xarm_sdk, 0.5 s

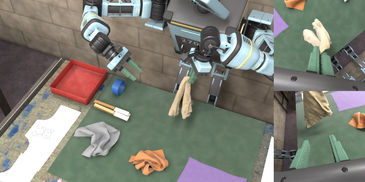R 501 -165 1090, 4 83 -55, 100 -5 -1, 42. L 498 81 1162, 15 -20 -97, -79 -62 0, 3. Base. Camera 1405 322 2158, -58 -31 -75, -44 90 -3
right.set_servo_cartesian([500.7, -164.7, 1090.0, -178.7, -56.6, 85.9])
right.set_gripper_position(327)
left.set_servo_cartesian([498.3, 81.3, 1162.3, 179.8, -14.5, -51.8])
left.set_gripper_position(26)
base.move(0.0, 0.0, 0.0)

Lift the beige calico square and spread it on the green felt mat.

right.set_servo_cartesian([505.1, -171.1, 1072.7, -178.3, -62.3, 84.0])
left.set_servo_cartesian([506.6, 74.8, 1178.6, 180.2, -14.2, -33.9])
left.set_gripper_position(41)
base.move(-0.1, -0.1, 0.0)
